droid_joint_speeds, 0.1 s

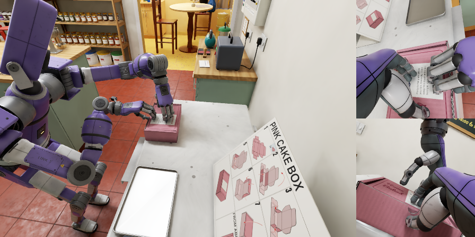R joints 81 0 -69 115 -25 -93 66, 524 142 63, 64 19 -75, 76 1 65, 27, tips 15 25 124, 21 68 126, 4 68 125, -13 68 122. L joints 118 37 -60 84 86 -93 -14, 580 152 89, -13 22 -97, -51 82 25, 65, tips 15 -8 124, 19 -90 125, 4 -86 125, -12 -87 122. Torso joints 291. Base. Camera 751 -503 593, -11 77 -63, 99 14 0

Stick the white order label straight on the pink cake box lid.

[0.00, 0.00, 0.00, 0.00, 0.00, 0.01, 0.00, 0.72, 0.000, 0.000, 0.000, 0.000, 0.000, 0.000, 0.000, 0.000, 0.000, 0.000, 0.000, 0.000, -0.08, 0.18, 0.06, 0.44, 0.05, -0.03, 0.25, 0.32, 0.000, 0.000, 0.000, 0.000, 0.000, 0.000, 0.000, 0.000, 0.000, 0.000, 0.000, 0.000, 0.000, 0.000, 0.000, 0.00]
